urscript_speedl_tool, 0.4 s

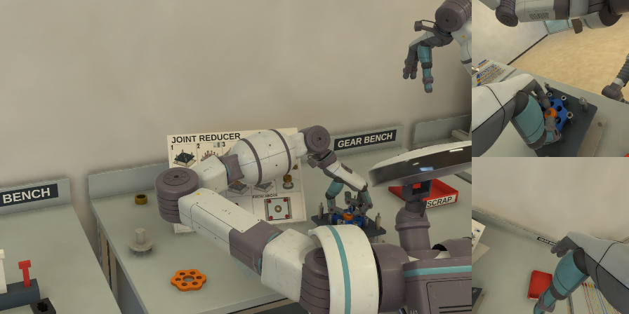R 550 500 1776, 0 100 0, -14 0 99, 119, tips 21 -13 152, 30 130 154, 6 130 155. L 350 875 1619, 1 99 -11, -99 2 12, 11, tips 25 -35 133, 26 -79 136, 9 -55 83. Base. Camera 959, 1 39 92, 100 -2 0

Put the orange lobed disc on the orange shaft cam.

speedl(in_tool([0.000, 0.000, 0.000, 0.00, 0.00, 0.00]), a=5) # right
rq_move(0) # right
set_thumb([0.000, 0.000, 0.000]) # right
set_index([0.000, 0.000, 0.000]) # right
set_middle([0.000, 0.000, 0.000]) # right
speedl(in_tool([0.004, 0.000, -0.025, 0.00, 0.00, 0.00]), a=5) # left
rq_move(214) # left
set_thumb([0.000, 0.014, 0.001]) # left
set_index([-0.003, -0.013, -0.001]) # left
set_middle([0.000, 0.000, 0.003]) # left
set_base([0.000, 0.000, 0.000])
